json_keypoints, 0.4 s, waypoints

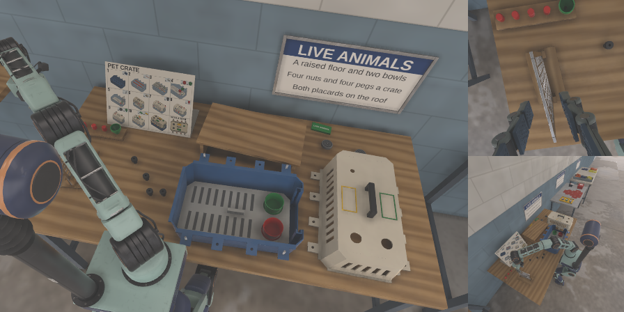R 436 481 324, 1 -1 -100, 12 -99 1, 43. Base. Camera -224 -261 1192, 58 5 -81, 16 -99 5
{"arm": {"points": [434.4, 482.0, 444.0, 432.3, 512.6, 323.8, 440.0, 450.2, 324.3]}, "base": [0.0, 0.0, 0.000]}

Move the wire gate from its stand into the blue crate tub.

{"arm": {"points": [434.1, 481.8, 444.3, 432.0, 512.5, 324.1, 439.7, 450.1, 324.5]}, "base": [0.1, 6.1, 0.000]}
